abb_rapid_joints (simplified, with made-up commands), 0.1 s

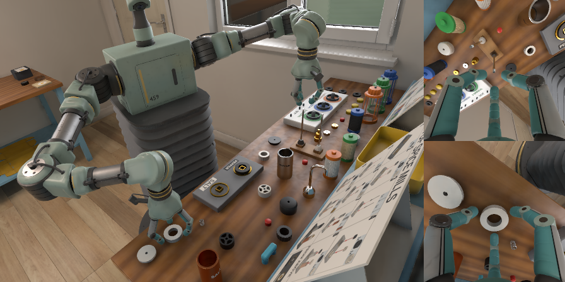R joints 71 42 -79 106 -141 113 100, 476 -202 22, 0 0 -100, -27 96 0, 65, tips 0 -41 146, 35 20 147, -35 20 147. L joints 117 68 -104 111 -117 118 -81, 420 379 212, 0 0 -100, 10 -99 0, 31, tips 0 23 146, 21 -12 147, -21 -12 147. Torso joints 323. Base. Camera 1023 -326 680, -73 39 -56, 54 84 -11
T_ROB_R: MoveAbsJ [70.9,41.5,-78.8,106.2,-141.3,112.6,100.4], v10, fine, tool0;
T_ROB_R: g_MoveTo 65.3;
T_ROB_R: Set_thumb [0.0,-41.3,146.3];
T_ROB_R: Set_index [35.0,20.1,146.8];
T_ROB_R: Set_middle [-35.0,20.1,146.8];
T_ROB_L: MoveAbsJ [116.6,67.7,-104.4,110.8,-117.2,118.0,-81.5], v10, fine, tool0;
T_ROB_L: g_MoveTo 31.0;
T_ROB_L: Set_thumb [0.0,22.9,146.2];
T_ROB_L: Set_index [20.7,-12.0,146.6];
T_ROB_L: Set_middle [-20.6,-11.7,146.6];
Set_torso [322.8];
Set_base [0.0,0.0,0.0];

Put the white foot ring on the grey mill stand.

T_ROB_R: MoveAbsJ [70.6,41.6,-78.9,106.2,-141.5,112.3,100.5], v30, fine, tool0;
T_ROB_R: g_MoveTo 65.1;
T_ROB_R: Set_thumb [0.0,-41.1,146.3];
T_ROB_R: Set_index [35.3,20.2,146.9];
T_ROB_R: Set_middle [-35.3,20.1,146.9];
T_ROB_L: g_MoveTo 27.9;
T_ROB_L: Set_thumb [0.0,21.9,146.2];
T_ROB_L: Set_index [18.7,-11.0,146.6];
T_ROB_L: Set_middle [-18.7,-10.7,146.6];
